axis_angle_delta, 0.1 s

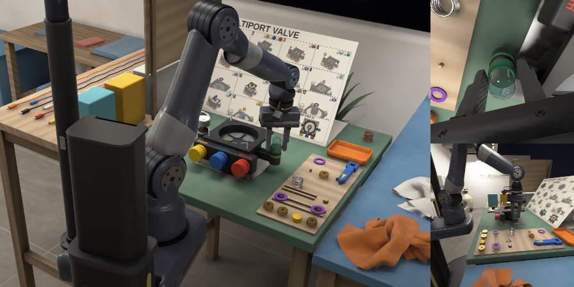R 452 -209 93, 0 0 -100, -40 92 0, 38. Base. Camera -966 -470 870, 84 27 -48, 32 -95 4

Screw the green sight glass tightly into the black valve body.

position: -0.1 0.0 0.0; rotation: 0.00 0.00 1.00 28.4
base: 0.0 0.0 0.0
